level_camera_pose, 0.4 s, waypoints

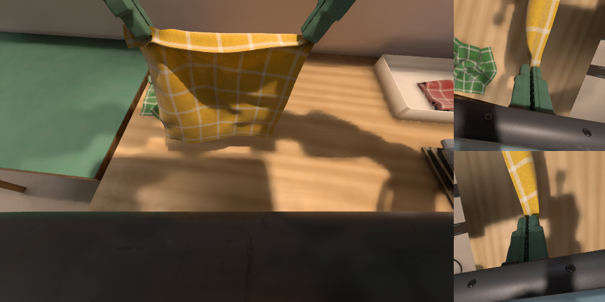R 106 111 228, -36 93 1, 3 0 100, 2. L -106 112 235, 33 94 -2, -1 -1 -100, 2. Base. Head 0 62. Camera 1219, 0 88 47, 100 0 0
R526528307464593501503500600002 L473528309533594498499499400002 B500500500 E500500

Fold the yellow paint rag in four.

R529522312464593501501500600002 L476524314534594499497499400000
